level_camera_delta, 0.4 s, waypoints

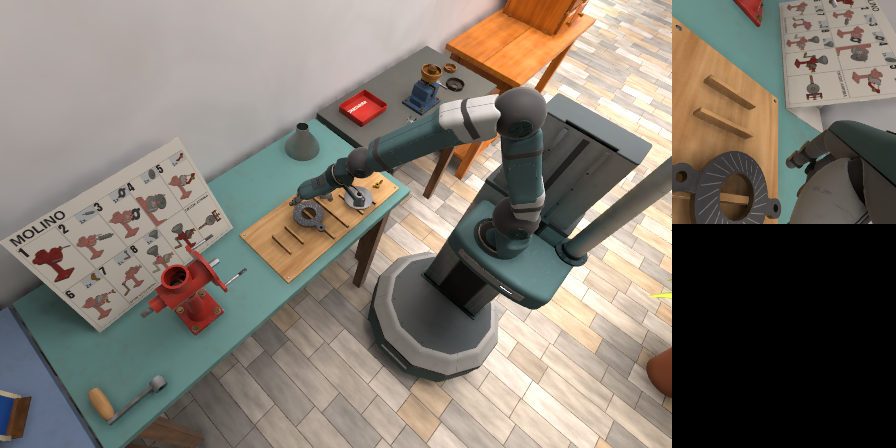R 4 874 656, -6 95 30, -98 0 -20, 70, tips 15 -12 123, 15 102 125, 6 44 74. Base. Camera 944, 8 83 55, 100 -9 0

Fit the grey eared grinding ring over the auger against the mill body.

R498545490500498500499t500500500i500504498m500500500 B500500500
